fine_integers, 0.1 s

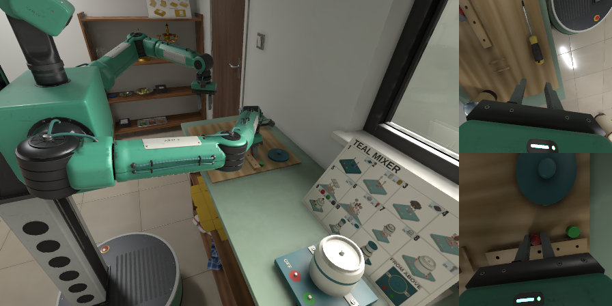R 720 70 28, 16 0 -99, 0 -100 0, 22. L 547 304 189, 0 1 -100, -88 48 0, 40. Base. Camera 275 -729 647, 30 76 -57, 94 -35 3
71961,6979,2762,31313,19,2484,2246,54734,30350,18914,-15994,26998,97,3997,0,0,0

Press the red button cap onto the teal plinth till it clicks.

71998,6961,4483,31373,8,2468,1449,54720,30344,18926,-15995,26997,94,3997,6,2,-1
